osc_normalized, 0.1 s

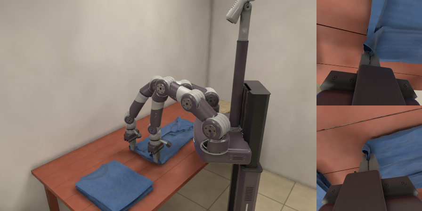R 533 -144 837, -4 -5 -100, -57 -82 7, 6. L 365 -26 837, -4 -6 -100, -52 -85 7, 7. Base. Camera 207 1201 1690, 11 -92 -38, -99 -11 -2

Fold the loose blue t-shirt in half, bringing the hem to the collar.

[-0.014, -0.023, 0.070, 0.008, 0.001, 0.009, 0.85, -0.018, -0.023, 0.073, 0.007, 0.001, 0.000, 0.89, 0.000, 0.000, 0.000]
